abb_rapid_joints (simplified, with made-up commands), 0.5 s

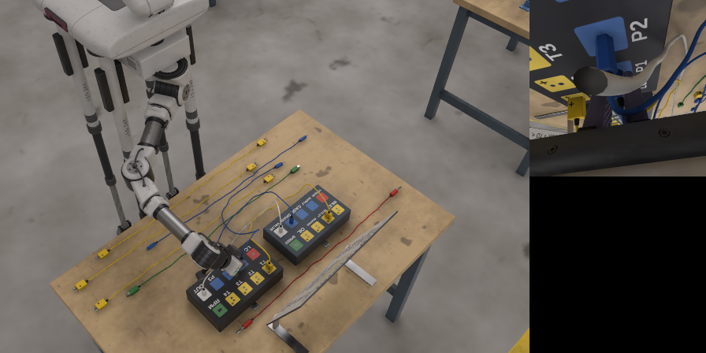R joints 62 83 -90 62 -62 87 89, 799 -202 83, 0 57 -82, -100 0 0, 13. Torso joints 674. Base. Camera 1511 -814 1649, -45 45 -77, 70 71 1
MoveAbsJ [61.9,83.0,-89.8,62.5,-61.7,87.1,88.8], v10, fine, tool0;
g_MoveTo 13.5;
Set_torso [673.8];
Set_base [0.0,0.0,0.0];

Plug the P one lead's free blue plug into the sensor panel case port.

MoveAbsJ [61.9,83.2,-89.7,62.2,-61.6,87.4,88.7], v10, fine, tool0;
g_MoveTo 30.5;
Set_base [-0.1,-0.2,0.0];
